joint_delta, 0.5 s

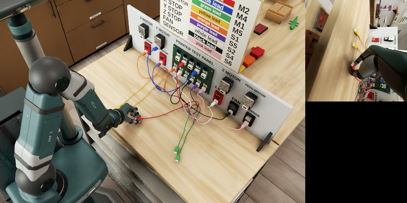R joints -99 23 144 -42 -58, 8 452 13, 43 54 -72, -78 62 0, 6, tips 15 32 124, 16 62 126, 6 44 70. Torso joints 612. Base. Camera 557 28 1009, -45 42 -78, 69 73 -1

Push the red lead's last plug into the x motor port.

R501504500497499494t501509498i502488497m500500497
